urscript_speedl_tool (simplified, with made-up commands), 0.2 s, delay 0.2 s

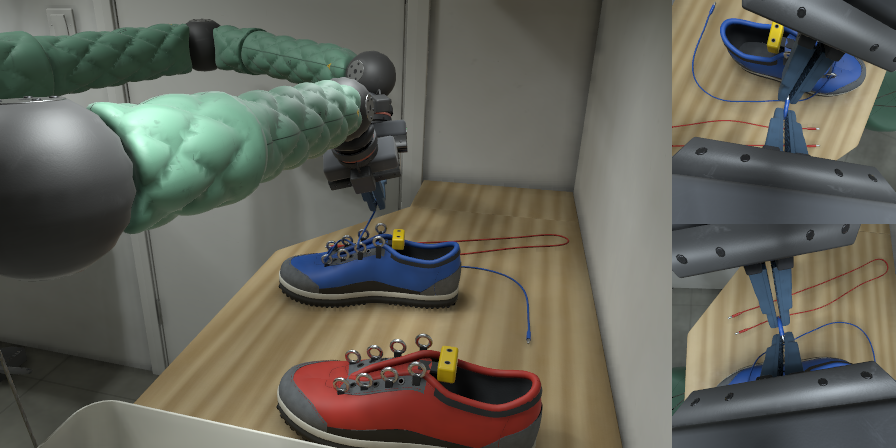R 62 339 910, 27 83 48, 96 -24 -13, 4. L 67 338 947, 4 87 -49, -99 10 11, 4. Base. Camera 467, 0 38 92, 100 1 0

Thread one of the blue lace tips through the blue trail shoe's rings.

right: speedl(in_tool([-0.013, -0.001, -0.010, -0.03, -0.04, -0.03]), a=5)
right: rq_move(171)
left: speedl(in_tool([0.000, 0.000, 0.000, 0.00, 0.00, 0.00]), a=5)
left: rq_move(255)
set_base([0.000, 0.000, 0.00])
